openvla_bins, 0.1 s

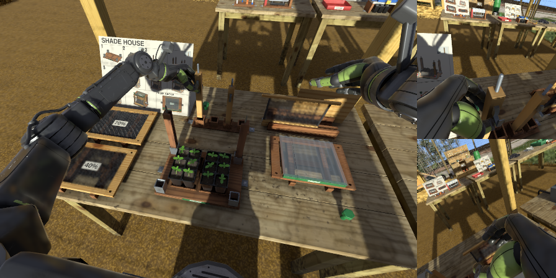R 260 -138 429, -46 -14 88, 82 -44 36, 43, tips 16 18 124, 21 75 125, 4 76 126, -13 76 122, -28 78 109. L -41 -192 709, 69 56 46, -18 75 -64, 17, tips 15 -31 124, 21 -62 125, 4 -63 125, -13 -57 122, -28 -59 109. Base. Head 11 50. Camera 607, 0 -64 -77

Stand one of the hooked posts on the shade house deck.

128 128 128 128 128 128 113 128 128 128 128 128 128 128 128 128 128 128 128 128 128 128 125 128 123 128 128 128 6 128 128 128 128 128 128 128 128 128 128 128 128 128 128 128 128 128 128 128 128
